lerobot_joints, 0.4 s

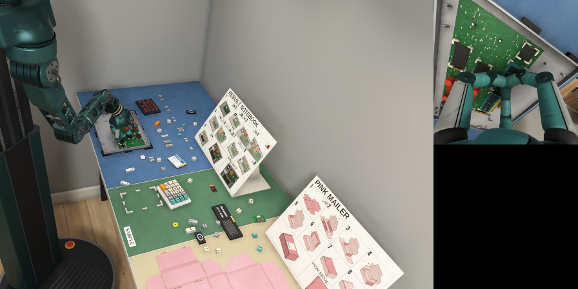R joints -98 17 77 -33 -71 -122, 71 444 13, 0 1 -100, -70 -71 -1, 0, tips 0 -6 134, 6 4 134, -6 4 134. Torso joints 756. Base. Camera 855 -786 1139, -20 77 -61, 92 35 14
{"j1.pos": -98.4, "j2.pos": 17.3, "j3.pos": 77.4, "j4.pos": -33.0, "j5.pos": -70.7, "j6.pos": -122.5, "grip.pos": 0, "thumb_x.pos": 0.0, "thumb_y.pos": -6.0, "thumb_z.pos": 133.9, "index_x.pos": 6.4, "index_y.pos": 3.7, "index_z.pos": 133.9, "middle_x.pos": -6.2, "middle_y.pos": 3.6, "middle_z.pos": 134.0, "t1.pos": 755.6, "forward.pos": 0.0, "left.pos": 0.0, "turn_left.pos": 0.0}

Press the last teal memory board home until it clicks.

{"j1.pos": -98.3, "j2.pos": 17.9, "j3.pos": 74.3, "j4.pos": -33.1, "j5.pos": -69.4, "j6.pos": -121.6, "grip.pos": 14, "thumb_x.pos": 0.0, "thumb_y.pos": 11.7, "thumb_z.pos": 118.8, "index_x.pos": -18.1, "index_y.pos": -10.3, "index_z.pos": 108.9, "middle_x.pos": 18.2, "middle_y.pos": -10.4, "middle_z.pos": 108.9, "t1.pos": 754.0, "forward.pos": 0.0, "left.pos": 0.0, "turn_left.pos": 0.0}
